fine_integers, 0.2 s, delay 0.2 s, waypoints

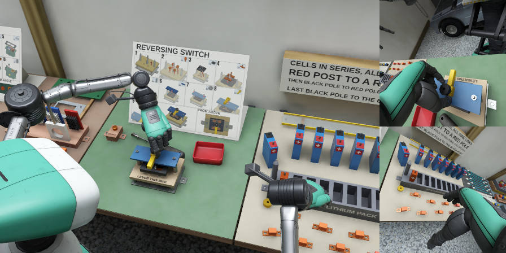R 535 -308 1068, 0 0 -100, 100 0 0, 96, tips 15 -12 123, 21 106 124, 4 106 125, -13 107 122, -28 104 102. L 503 176 980, 0 0 -100, 40 92 0, 19, tips 15 -23 124, 15 -71 126, 6 -43 74, -9 -40 66, -21 -39 60. Base. Camera -41 -550 1926, 50 52 -69, 68 -73 -5
53471,-30834,106845,22215,22213,-15,9600,1494,-1202,12307,2112,10564,12424,395,10632,12533,-1255,10668,12163,-2816,10435,10223,50274,17640,98017,-6412,-30727,58,1937,1498,-2287,12409,1546,-7104,12554,602,-4345,7393,-949,-4045,6602,-2101,-3882,5961,0,0,0

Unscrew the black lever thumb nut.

53502,-30840,106905,22220,22217,-9,9600,1492,-1201,12307,2112,10562,12425,393,10631,12533,-1256,10666,12163,-2816,10434,10224,50189,17592,97953,-18031,-25678,-81,1917,1485,-2359,12411,1536,-7071,12549,588,-4380,7361,-952,-4050,6602,-2125,-3974,5912,5,7,-5
